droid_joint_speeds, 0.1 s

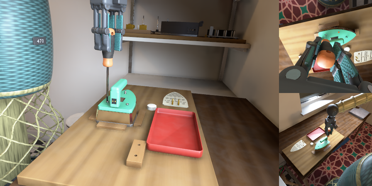R joints 131 43 62 128 -65 -74 -88, 548 -114 240, -1 1 -100, 32 95 0, 31. Torso joints 547. Camera 798 -593 280, -29 90 -31, 94 32 5

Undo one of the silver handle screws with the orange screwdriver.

[0.21, -0.11, -0.25, -0.01, 0.10, 0.15, 1.88, 0.81, -0.002]
